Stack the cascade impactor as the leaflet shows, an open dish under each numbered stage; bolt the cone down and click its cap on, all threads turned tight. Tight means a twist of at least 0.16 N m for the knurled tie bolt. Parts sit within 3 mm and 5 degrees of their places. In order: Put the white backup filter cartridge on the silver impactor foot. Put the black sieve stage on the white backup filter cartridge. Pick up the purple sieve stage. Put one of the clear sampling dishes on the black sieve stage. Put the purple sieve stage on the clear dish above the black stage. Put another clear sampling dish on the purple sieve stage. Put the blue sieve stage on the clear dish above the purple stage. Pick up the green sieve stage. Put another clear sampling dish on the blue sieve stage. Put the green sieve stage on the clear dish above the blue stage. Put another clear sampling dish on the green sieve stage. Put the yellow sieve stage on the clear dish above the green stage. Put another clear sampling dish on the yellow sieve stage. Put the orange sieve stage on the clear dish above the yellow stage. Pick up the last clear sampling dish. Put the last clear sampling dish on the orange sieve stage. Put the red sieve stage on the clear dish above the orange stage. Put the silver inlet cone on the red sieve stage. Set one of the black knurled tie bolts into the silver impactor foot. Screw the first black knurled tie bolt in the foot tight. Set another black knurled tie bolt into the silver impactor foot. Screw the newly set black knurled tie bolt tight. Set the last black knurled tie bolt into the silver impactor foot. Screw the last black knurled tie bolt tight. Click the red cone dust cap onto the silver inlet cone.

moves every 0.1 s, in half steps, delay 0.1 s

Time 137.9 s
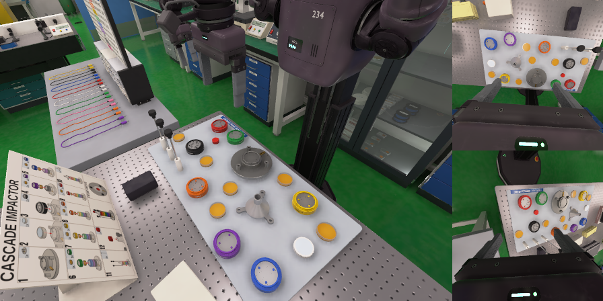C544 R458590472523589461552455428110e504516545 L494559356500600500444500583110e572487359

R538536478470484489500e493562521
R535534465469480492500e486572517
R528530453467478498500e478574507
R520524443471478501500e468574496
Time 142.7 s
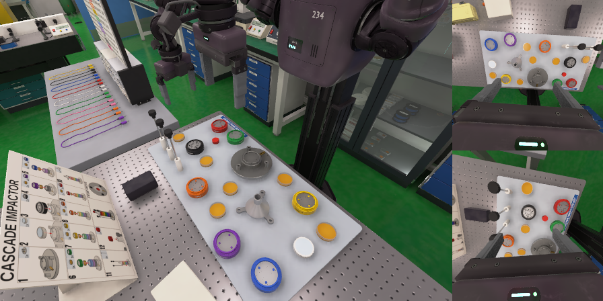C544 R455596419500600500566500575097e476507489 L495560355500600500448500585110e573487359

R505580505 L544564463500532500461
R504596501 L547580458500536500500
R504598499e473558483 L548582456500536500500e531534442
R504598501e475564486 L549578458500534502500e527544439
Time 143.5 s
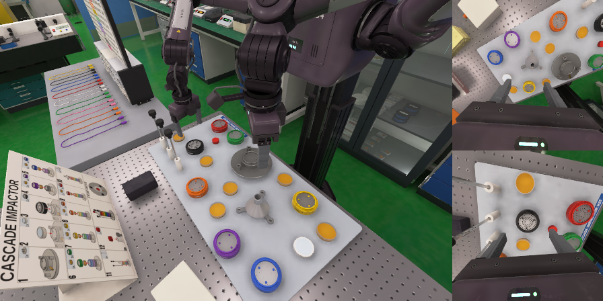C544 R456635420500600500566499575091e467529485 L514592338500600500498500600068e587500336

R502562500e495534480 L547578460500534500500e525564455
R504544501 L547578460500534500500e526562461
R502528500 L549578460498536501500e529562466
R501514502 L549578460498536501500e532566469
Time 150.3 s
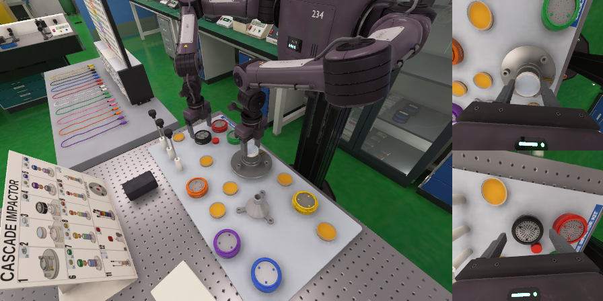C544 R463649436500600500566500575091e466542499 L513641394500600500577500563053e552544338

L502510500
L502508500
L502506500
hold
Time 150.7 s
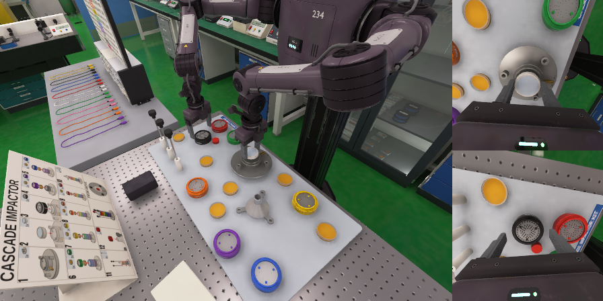C544 R463649436500600500566500575091e466542499 L513644394500600500577500563053e552546338

L504500499
hold
hold
hold
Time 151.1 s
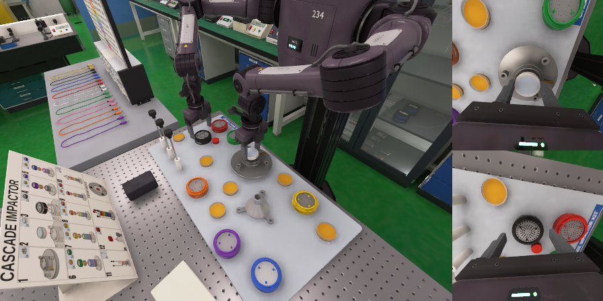C544 R463649436500600500566500575091e466542499 L514645394500600500577500563053e552546338

hold
hold
R505498497 L502500499
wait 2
L504498499
hold
R502500500 L502500499
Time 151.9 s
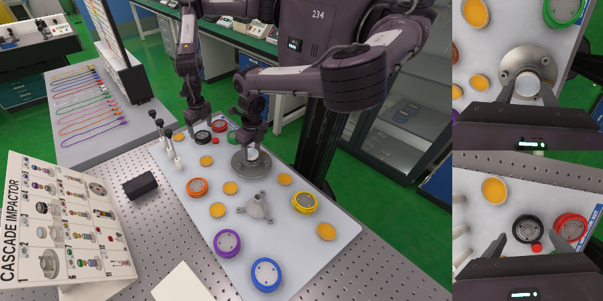C544 R463649435500600500566500575091e466542499 L514645393500600500577500563053e552546338

R504514499 L502508500
R504530499 L504516501
R502534499 L504518501
R502526499 L504514501500502500513
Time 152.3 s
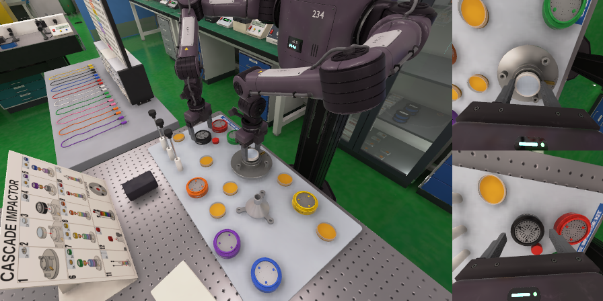C544 R463653435500600500566500575091e466544498 L514647394500600500577500563053e552547338

R504518501 L504508501
R502512500500500500460
R502508499500500500460
R502502499500500502460 L502502499
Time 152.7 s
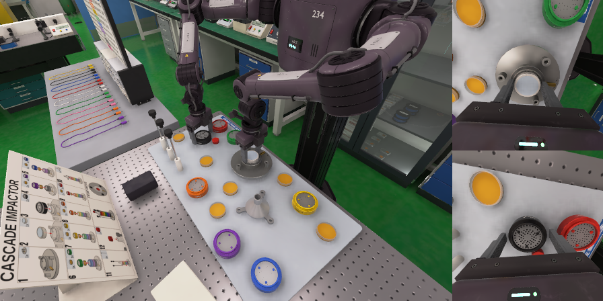C544 R463658435500600500566500575091e465546497 L514649394500600500578500563065e551548339

hold
R502498500500500500460
R502498500500500500490 L502498500
R502498500500500500490
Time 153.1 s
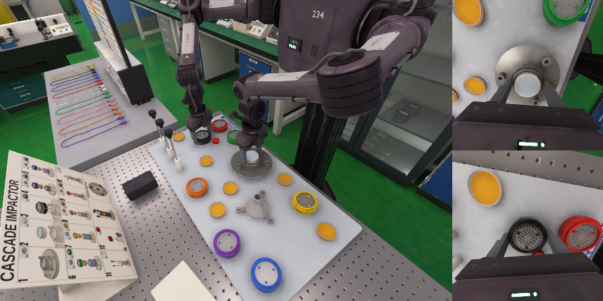C544 R463658435500600500566500575077e465546496 L514649394500600500578500563066e551549338

R502498500500500500490 L502498500
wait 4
R504474499 L502474500500500502524
R507448498 L501452494
R518426486e501464502 L492454463500500500500e520468484
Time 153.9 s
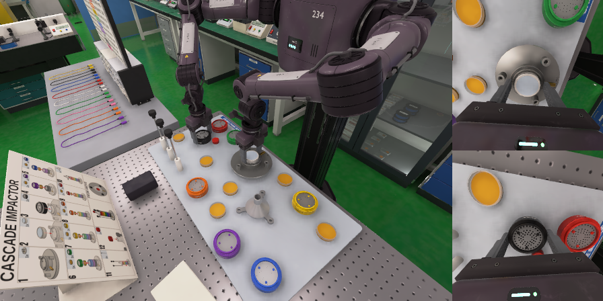C544 R463656435500600500566500575077e465546497 L514647394500600500578500563066e552548338

R533418475e500462490 L482472430e533472475
R551430459e499472469 L477488410e536482472
R567454446e496482450 L472496403
R574476440e496494431 L472500403
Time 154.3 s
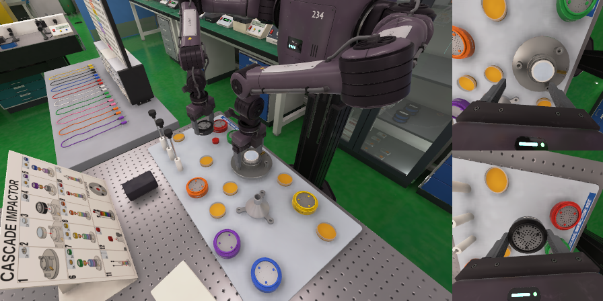C544 R470641430500600500566500575077e466538496 L510640381500600500578500563090e558542333

R577490438e498500423 L472500405
R581496439 L472500405
R581496439 L472500403
R579496439 L474500405
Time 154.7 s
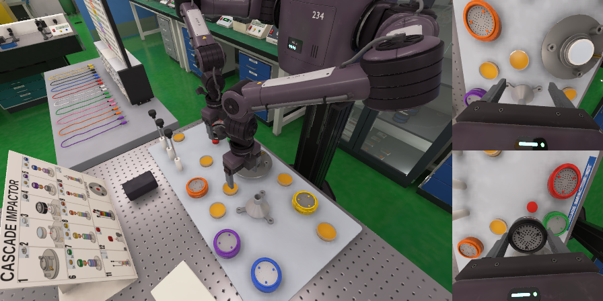C544 R486638416500600500566500575077e465538480 L503641359500600500578500563090e564540329

R579496439 L474500405
R577496438e526504412 L472500405
R574496442e531490417 L471500407
R563498452e534484426 L473502407
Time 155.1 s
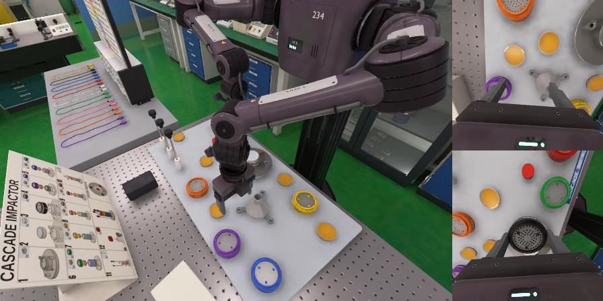C544 R503637403500600500566500575077e469539461 L497641338500600501578500563090e564541329

R550504463e531496442 L474504413
R530510478e519504465 L477516433
R512518493 L484530455
R502518500 L493532478
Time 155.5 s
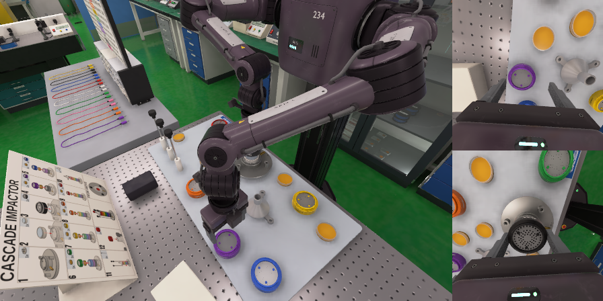C544 R514638394500600501566500575077e476538448 L491643319500600501578500563090e559543333

R499514504 L498524493
R501510504 L502512500
R501506502
R501502502
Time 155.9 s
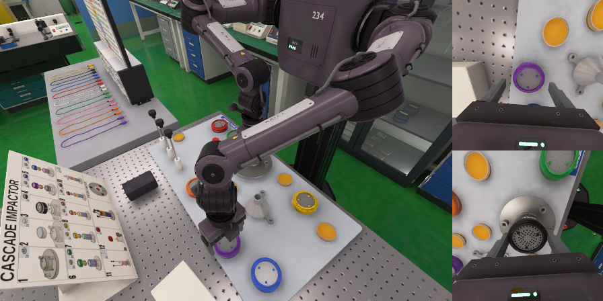C544 R514642394500600500566500575077e476540447 L490649315500600500578500563090e556548334

R501502502 L501498504
hold
hold
hold
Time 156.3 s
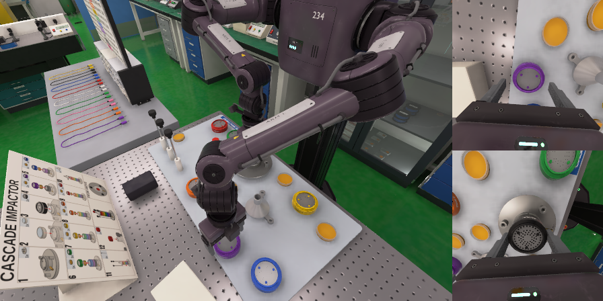C544 R514643393500600500566500575077e476541447 L489649316500600500578500563090e556548334

L503498503
hold
R499498504 L503498505
hold
R499498504
hold
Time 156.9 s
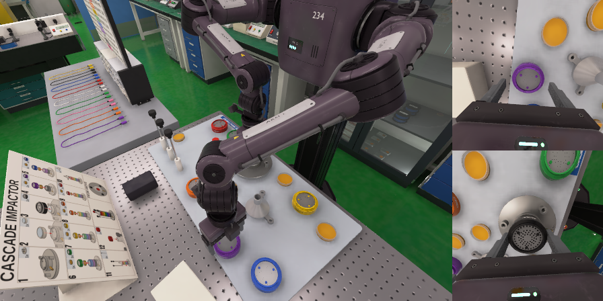C544 R514643394500600500566500575077e476541447 L490649316500600500578500563090e556548334

hold
R501510502 L502514507
R501522502 L502530509
R501524502 L502532507
R500518502 L501526504
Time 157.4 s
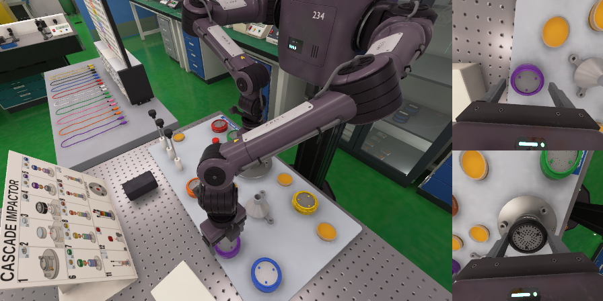C544 R514645394500600500566500575077e476542447 L490653316500600500578500563090e555550335

R501512502 L501518504
R503508503500500500512 L503512505498500500460
R501506502 L503504503498500500460
L501502502500500500460
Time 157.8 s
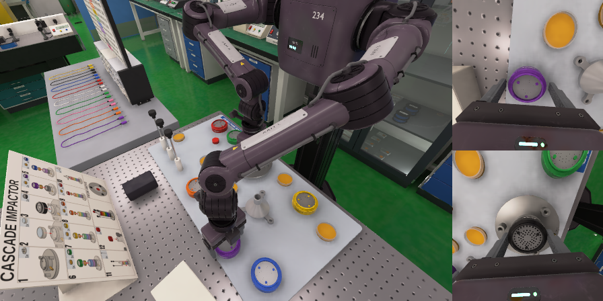C544 R514649394500600500566500575077e476545446 L490657317500600500578500563090e554553336

hold
hold
L503496503500500500460
L503498503500500500490
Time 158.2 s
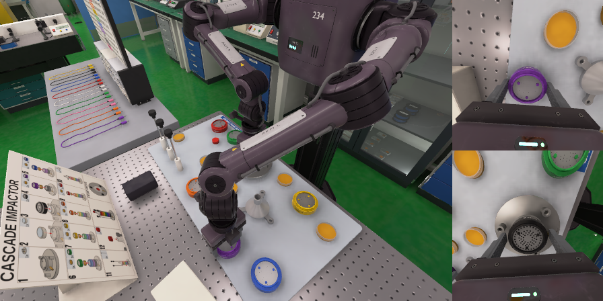C544 R514649394500600500566500575089e476545446 L490658317500600500578500563077e554553336

L501498502500500500490
L501498504500500500490
hold
hold
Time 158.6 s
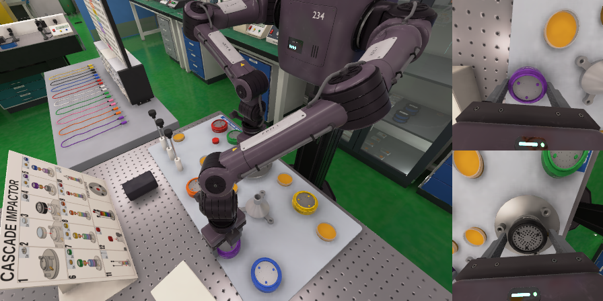C544 R514649394500600500566500575089e476545446 L490658317500600500578500563077e554554337

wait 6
R501470504
R495440505500500500479
R474422506
R451420509e484448541
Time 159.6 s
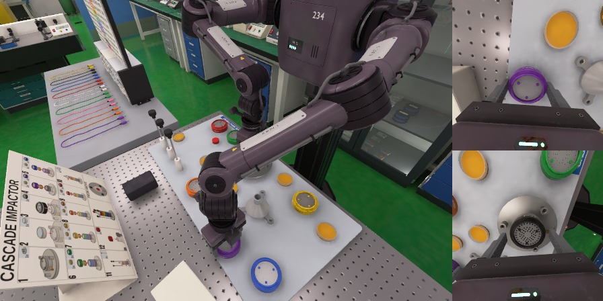C544 R513643394500600500566500575089e475541448 L490658317500600500578500563077e554553336

R423436512e481454551
R404462516e480470555
R397494518
R399520517
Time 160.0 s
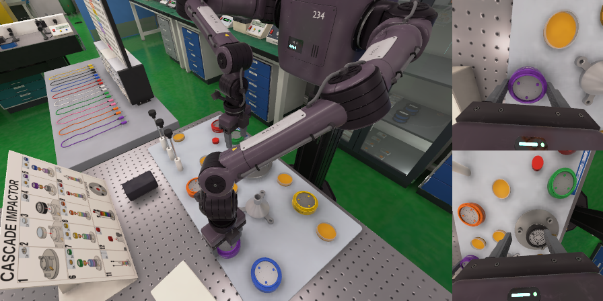C544 R498630396500600500566500575068e472532459 L490658317500600500578500563077e554553337

R406546514
R417560513
R434562511
R449558508498500501500
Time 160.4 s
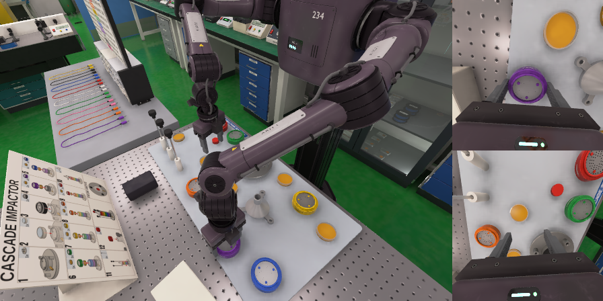C544 R477639399501600501566499575068e469536464 L489658317500600500578500563077e554553336

R470544505
R488532505
R500516502
hold
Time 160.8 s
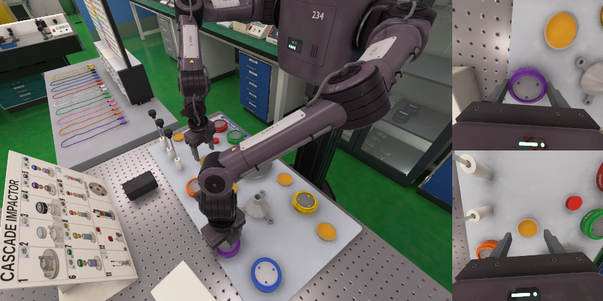C544 R469649400500600500566500575068e468542464 L489658317500600500578500563077e554553336

hold
hold
hold
R502514500e503502488
R502528500e507516481
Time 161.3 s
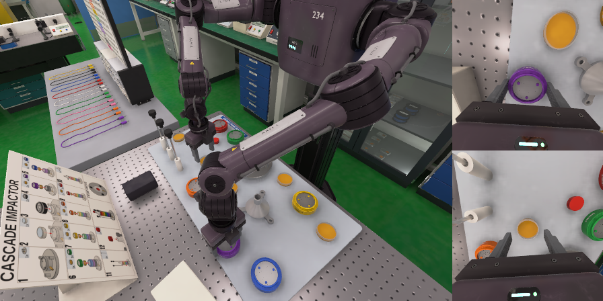C544 R469650400500600500566500575068e468542464 L489658317500600500578500563077e554553336

R504530501e503522486
R504526501e503518488
R502518500
R501512502500500500460
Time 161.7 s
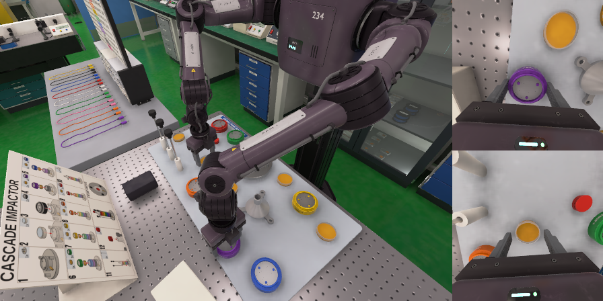C544 R469656399500600500566500575068e469545462 L489658317500600500578500563077e554553336

R502506500500500500460
R501502502500500500460
R501500502
hold
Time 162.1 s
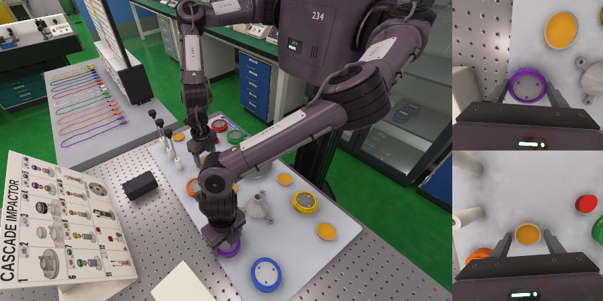C544 R469658399500600500566500575068e469546461 L489658317500600500578500563077e554553336

R502498500500500500460
R502498500500500502490
R501498502500500502490
R501498502500500500490
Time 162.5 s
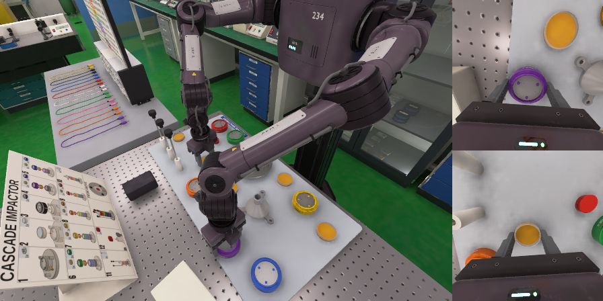C544 R469658399500600500566500575054e469546461 L489658317500600500578500563077e554553336

hold
hold
R504476501
R510450500
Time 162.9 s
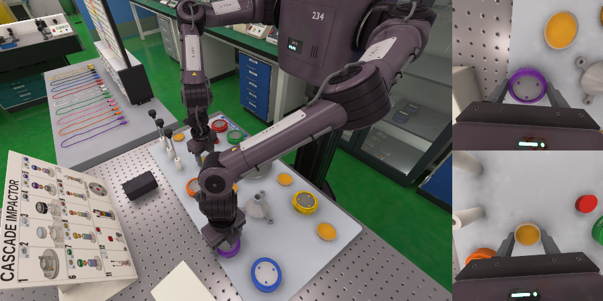C544 R469658399500600500566500575054e469546461 L489658317500600500578500563077e554553336

R529434499
R550432498
R571446495
R589464491
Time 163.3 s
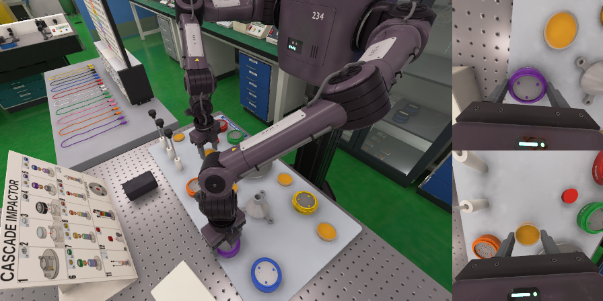C544 R475645399500600500566501575054e468540464 L489658317500600500578500563077e554554336

R595476490e512492468
R595478490e515492463
R593480490e515496463
R591482491e518502459
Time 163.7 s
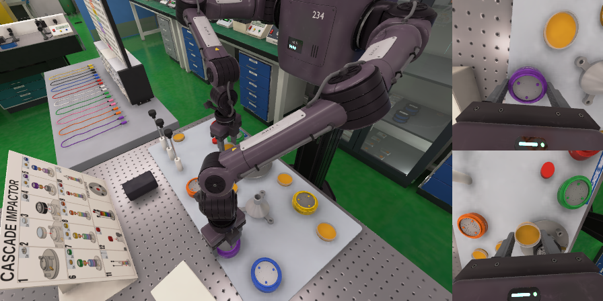C544 R495639396499600500566500575054e471537458 L489658317500600500578500563077e554553337

R578486494e517504463
R563494495e516502469
R538506497
R516516500
